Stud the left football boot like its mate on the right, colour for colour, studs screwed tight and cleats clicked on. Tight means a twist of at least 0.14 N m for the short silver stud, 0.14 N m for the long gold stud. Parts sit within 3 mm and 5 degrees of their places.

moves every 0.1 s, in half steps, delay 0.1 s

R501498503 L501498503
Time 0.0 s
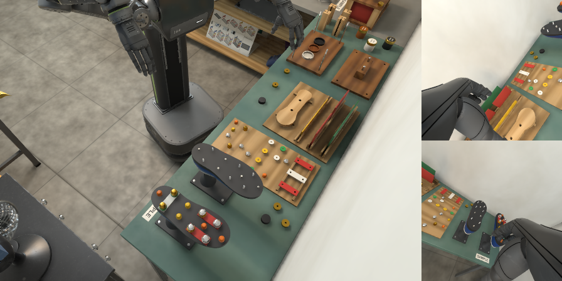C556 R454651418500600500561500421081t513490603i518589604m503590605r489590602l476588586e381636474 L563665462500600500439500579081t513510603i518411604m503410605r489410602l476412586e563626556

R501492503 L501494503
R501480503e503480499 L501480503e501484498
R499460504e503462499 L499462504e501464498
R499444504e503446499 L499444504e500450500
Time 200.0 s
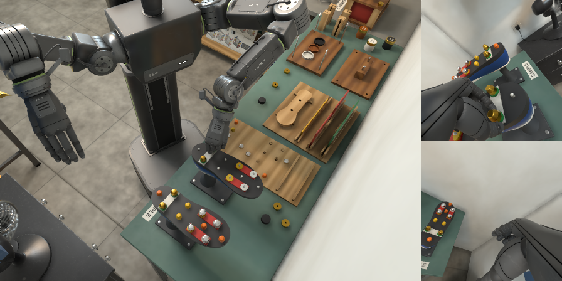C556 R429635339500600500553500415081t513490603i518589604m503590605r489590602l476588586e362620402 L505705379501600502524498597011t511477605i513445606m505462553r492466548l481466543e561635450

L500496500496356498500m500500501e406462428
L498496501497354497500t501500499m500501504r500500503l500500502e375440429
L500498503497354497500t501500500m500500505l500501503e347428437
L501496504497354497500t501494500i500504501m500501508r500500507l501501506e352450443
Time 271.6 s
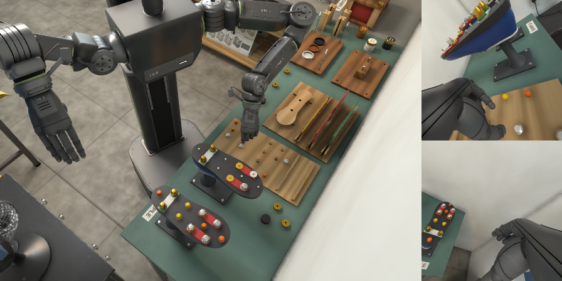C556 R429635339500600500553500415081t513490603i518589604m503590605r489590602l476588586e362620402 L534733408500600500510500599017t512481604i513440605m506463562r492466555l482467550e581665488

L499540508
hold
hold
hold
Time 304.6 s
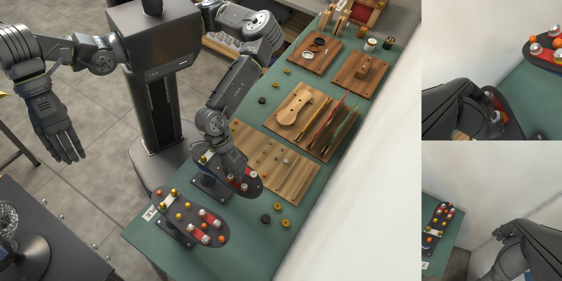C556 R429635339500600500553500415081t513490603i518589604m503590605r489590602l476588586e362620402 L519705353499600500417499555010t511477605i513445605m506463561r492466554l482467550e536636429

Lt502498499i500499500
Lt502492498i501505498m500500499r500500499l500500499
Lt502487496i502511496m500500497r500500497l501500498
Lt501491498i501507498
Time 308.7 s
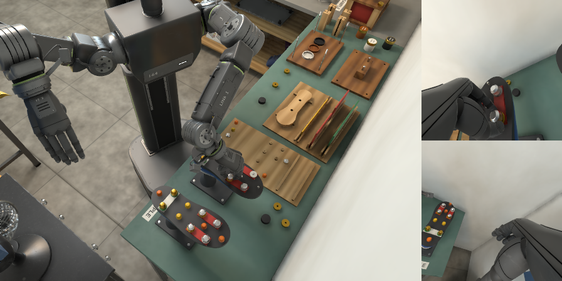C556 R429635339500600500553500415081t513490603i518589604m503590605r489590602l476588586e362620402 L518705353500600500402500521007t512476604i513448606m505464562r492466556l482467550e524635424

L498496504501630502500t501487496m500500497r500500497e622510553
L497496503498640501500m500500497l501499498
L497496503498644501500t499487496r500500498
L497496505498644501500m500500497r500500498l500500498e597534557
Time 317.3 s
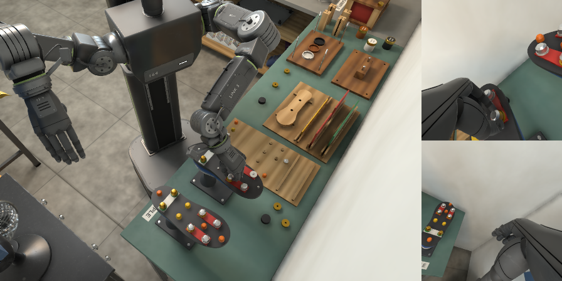C556 R429635339500600500553500415081t513490603i518589604m503590605r489590602l476588586e362620402 L518704353500600500419500558005t513474604i513448605m506463562r492466555l482467550e536635429

L501498504500538500500t500486495i502513495m500500497r500500498l501500498
L500498503500538500500t500489497i502509497r500500498
L500498503498538501500t499487496i502512496m500500497r500500498l500500498e536512517
L501498502498538501500t501475489i505524489r500500498l500500498
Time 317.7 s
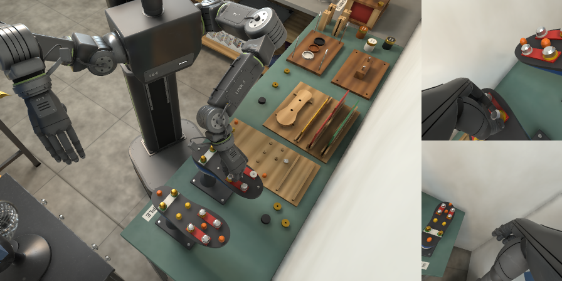C556 R429635339500600500553500415081t513490603i518589604m503590605r489590602l476588586e362620402 L518704353500600500433500575005t514473604i513448605m506463558r492466552l483467547e541635432

L503498503500536500500t503464479i507535478m500500497r500500498
L503498503500534500500t503463478r500500498l500499498
L501498502500532500500t503462478i508535477m500500498r500500498
L501498502498530501500t502463478m500499498r500499498
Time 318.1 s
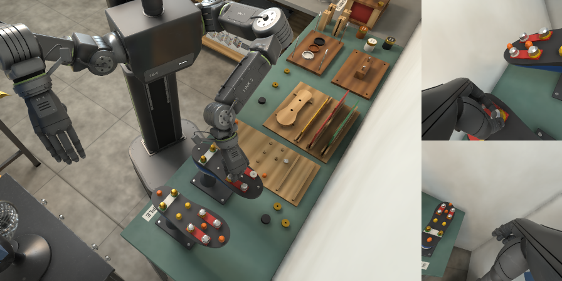C556 R429635339500600500553500415081t513490603i518589604m503590605r489590602l476588586e362620402 L518704353500600500450500587003t515472604i513449605m506463555r492466550l482467545e546636435

L501498502498528501500l500499499
L501498502500528500500
L501498502500528500500
L501498502501528502500t500463478r500499499
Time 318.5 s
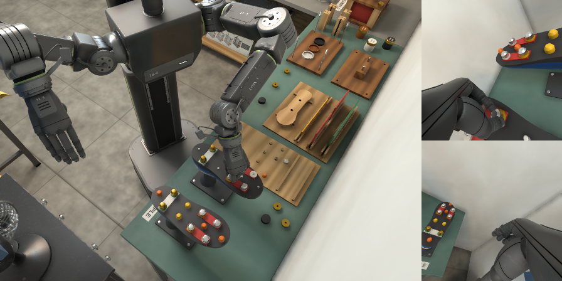C556 R429635339500600500553500415081t513490603i518589604m503590605r489590602l476588586e362620402 L518704353500600500466500594004t516472604i513449605m506462553r492465548l482465543e550638437

L501498502501528502500
L501498502500528500500
L501498502498526501500
L501498502498522501500
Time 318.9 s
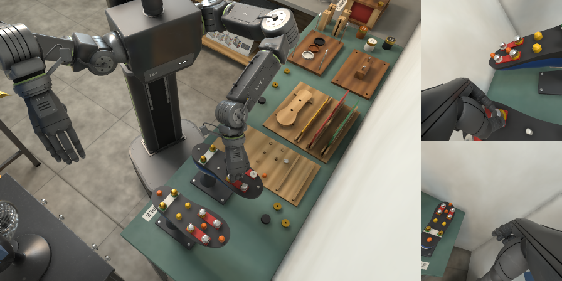C556 R429635339500600500553500415081t513490603i518589604m503590605r489590602l476588586e362620402 L519704353500600500481500598004t517472604i513449605m506462553r492464547l482465543e553639438

L501498502500516500500
L501498502500512500500
L501498502500510500500t498463478i508536476r499499499
L501498502500510500500
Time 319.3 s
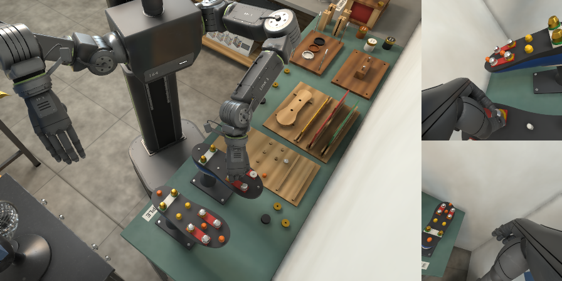C556 R429635339500600500553500415081t513490603i518589604m503590605r489590602l476588586e362620402 L519704353500600500492500600004t517472604i513449605m506462553r492464547l482465543e554641439

L501498502500510500500
L501498502500510500500
L501498502500510500500
L501498502500510500500e500500500
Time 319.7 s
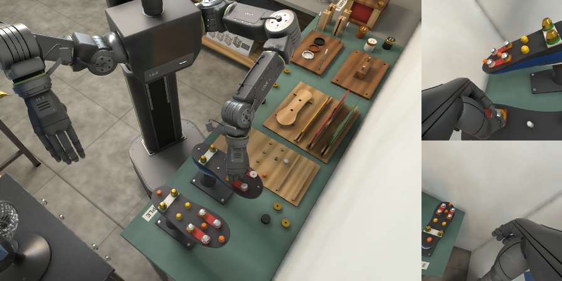C556 R429635339500600500553500415081t513490603i518589604m503590605r489590602l476588586e362620402 L519704353500600500498500600004t517472604i513449605m506462553r491464547l482465543e555641440

L501498502500508500500
L501498502500508500500
L501498502501510502500t497463478
L501498502501516502500
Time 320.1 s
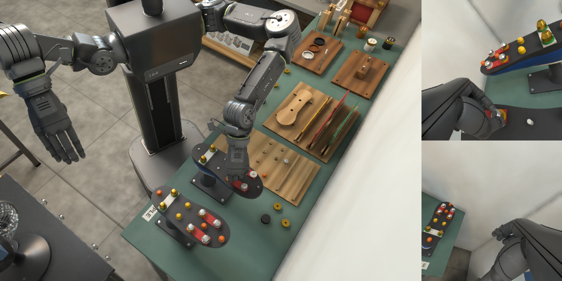C556 R429635339500600500553500415081t513490603i518589604m503590605r489590602l476588586e362620402 L519704353501600500503500600004t517472604i513449605m506462553r491464547l482465543e556641440

L501498502500520500500
L501498502498520501500
L501498502498516501500
L501498502500512500500
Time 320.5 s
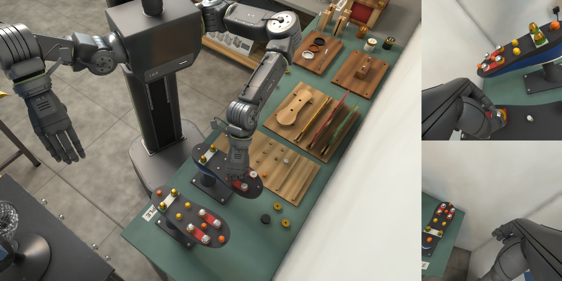C556 R429635339500600500553500415081t513490603i518589604m503590605r489590602l476588586e362620402 L519704353500600500512500599004t517472604i513449605m506462553r491464547l482465543e557643441

L501498502500510500500
L501498502500510500500
L501498502500510500500
L501498502500516500500t497463478i508537475
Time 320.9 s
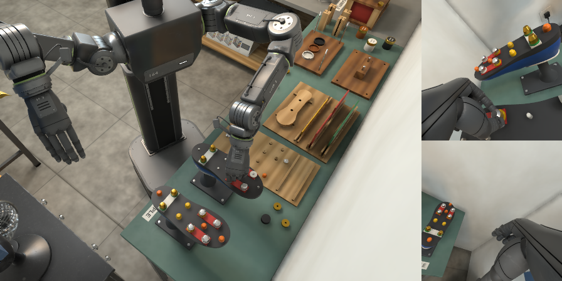C556 R429635339500600500553500415081t513490603i518589604m503590605r489590602l476588586e362620402 L519704353500600500519500598004t516472604i513449605m506462553r491464547l482465543e558645441

L501498502500520500500
L501498502501526502500
L503498500501528502500
L502498499500528500500
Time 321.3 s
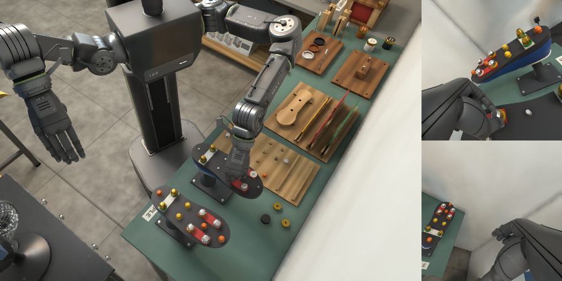C556 R429635339500600500553500415081t513490603i518589604m503590605r489590602l476588586e362620402 L518704353500600500529500596004t515472604i513449605m506462553r491464547l482465543e559647441

L501498502500528500500
L500498500500528500500
L500498500500528500500t496463479i507537475
L500498500500528500500
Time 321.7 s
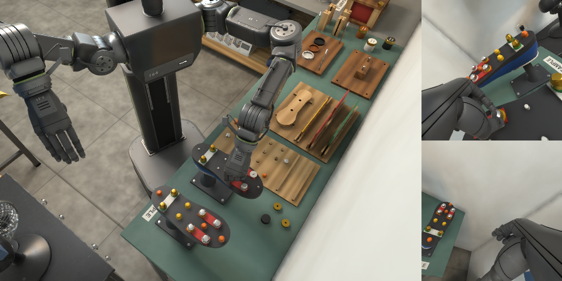C556 R429635339500600500553500415081t513490603i518589604m503590605r489590602l476588586e362620402 L518704353500600500543500590004t515472604i513449605m506462553r491464547l482465543e560651441

L500498500500528500500e496518493
L500498500500524500500
L500498500500518500500
L501498502501512502500
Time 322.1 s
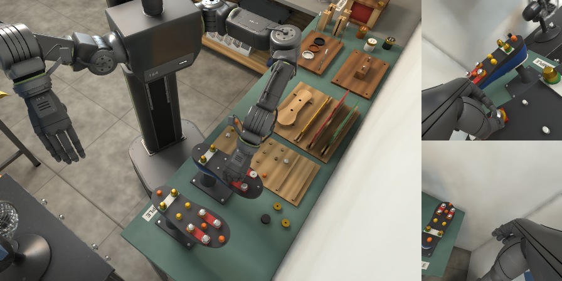C556 R429635339500600500553500415081t513490603i518589604m503590605r489590602l476588586e362620402 L518704353500600500557500582004t515473604i514449605m506462553r491464547l482465543e559654440

L501498502501510502500
L500498500500510500500
L500498500500510500500
L500498500500512500500
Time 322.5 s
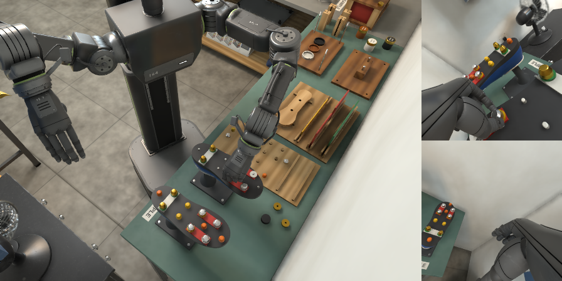C556 R429635339500600500553500415081t513490603i518589604m503590605r489590602l476588586e362620402 L518704353500600500562500579004t515472604i514449605m506462553r491464547l482465543e559655440

L500498500500512500500
L500498500500510500500
L501498502500510500500
L501498502500510500500
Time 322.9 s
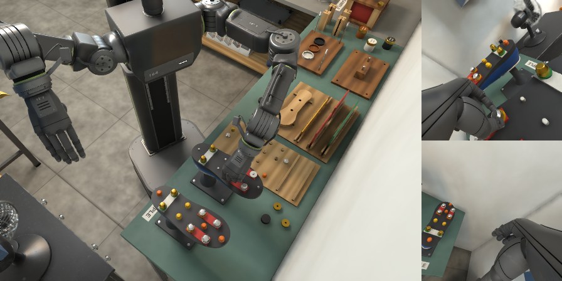C556 R429635339500600500553500415081t513490603i518589604m503590605r489590602l476588586e362620402 L518704353500600500566500575004t515473604i514449605m506462553r491464547l482465543e559657439

L500498500500512500500
L500498500500516500500
L500498500501520502500t496463478
L500498500501520502500
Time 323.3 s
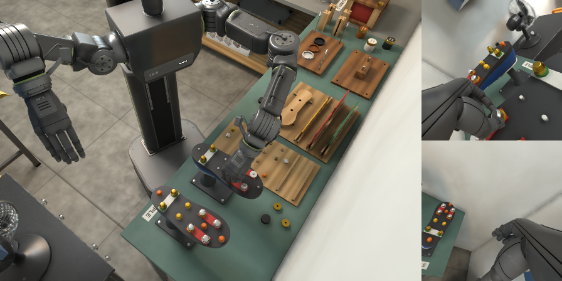C556 R429635339500600500553500415081t513490603i518589604m503590605r489590602l476588586e362620402 L518704353500600500571500571004t515472604i513449605m506462553r491464547l482465543e558658438

L498498501500518500500
L498498501500514500500
L500498500500512500500t494463478
L500498500500510500500
